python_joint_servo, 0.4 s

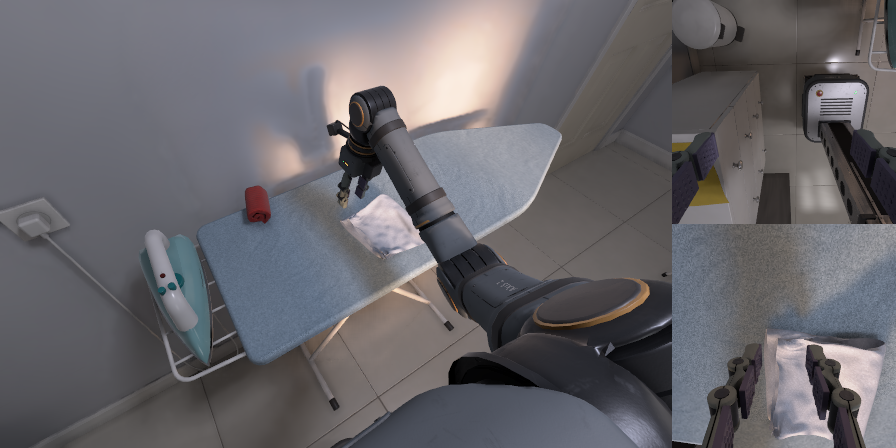R joints 28 26 89 29 -110 -6, 552 -348 965, 13 5 -99, 12 -99 -4, 39. L joints 1 137 117 134 -71 19, 402 337 1198, 0 0 -100, 0 -100 0, 106. Torso joints 771. Camera 119 -40 1501, 54 -33 -77, -52 -85 0
right.servo_j([0.485, 0.448, 1.557, 0.503, -1.914, -0.098])
right.gripper.move(0.039)
left.servo_j([0.010, 2.395, 2.044, 2.340, -1.239, 0.333])
left.gripper.move(0.106)
torso.move(0.771)

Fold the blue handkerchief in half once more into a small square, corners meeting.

right.servo_j([0.505, 0.404, 1.624, 0.470, -1.916, -0.066])
right.gripper.move(0.045)
